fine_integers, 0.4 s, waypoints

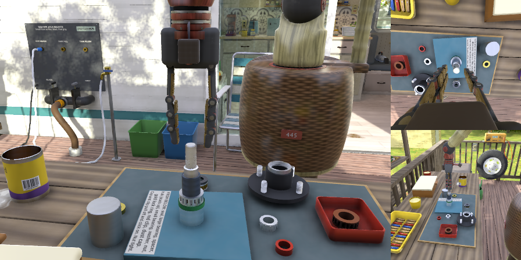R 632 -183 206, 1 0 -100, 21 -98 0, 46. Camera 1137 -26 400, -90 -27 -34, -28 96 -1
63202,-18268,20648,31216,3264,166,4575

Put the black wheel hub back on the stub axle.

57781,-13253,22294,31299,3273,-31,7674
